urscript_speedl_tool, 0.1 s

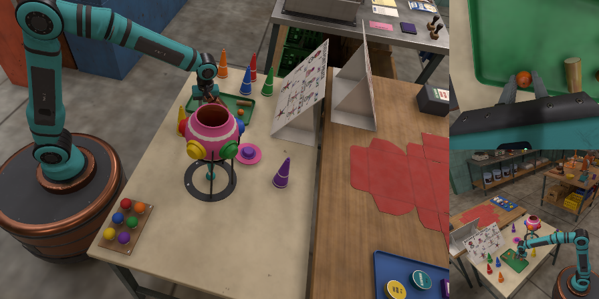R -36 903 981, 0 100 1, 99 0 16, 30. Base. Camera 928, 4 77 64, 100 -6 0

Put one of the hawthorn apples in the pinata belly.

speedl(in_tool([-0.011, 0.005, -0.145, 0.00, 0.00, 0.00]), a=5)
rq_move(188)
set_base([0.000, 0.000, 0.00])
